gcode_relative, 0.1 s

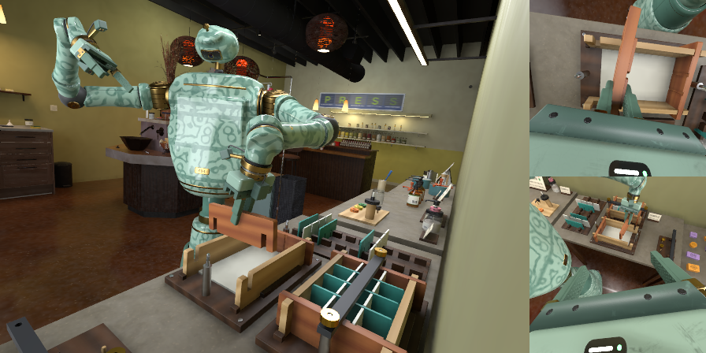R 396 -169 1329, 8 78 -62, 98 4 19, 110. L 506 260 1021, -16 -23 -96, -85 53 1, 18. Base. Camera 1113 422 1245, -97 -18 -18, -20 98 10

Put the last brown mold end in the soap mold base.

T2 G91 G1 X9.9 Y-7.7 Z-4.8 A0.3 B-0.3 C1.2 S0.0
